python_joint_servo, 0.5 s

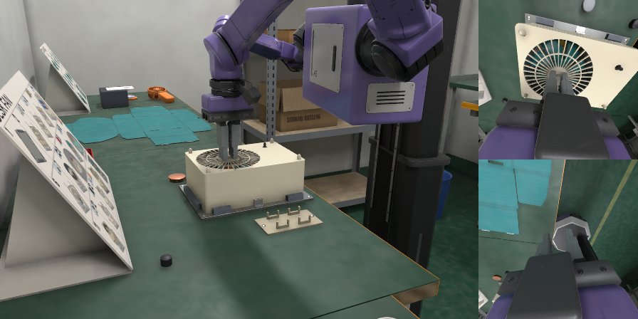R joints 137 113 53 139 32 137 -143, 312 -385 918, 0 0 -100, -85 -53 0, 31. L joints 140 36 38 127 -47 -66 5, 390 156 899, 0 0 -100, -98 -21 0, 11. Torso joints 694. Base. Camera 508 963 1163, -16 -93 -32, -98 17 -1
right.servo_j([2.396, 1.975, 0.917, 2.420, 0.566, 2.388, -2.496])
right.gripper.move(0.031)
left.servo_j([2.451, 0.629, 0.660, 2.222, -0.812, -1.147, 0.080])
left.gripper.move(0.011)
torso.move(0.694)
base.move(0.000, 0.000, 0.000)

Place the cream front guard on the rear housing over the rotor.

right.servo_j([2.395, 1.977, 0.919, 2.421, 0.565, 2.389, -2.497])
left.servo_j([2.482, 0.634, 0.671, 2.221, -0.767, -1.178, 0.075])
left.gripper.move(0.026)
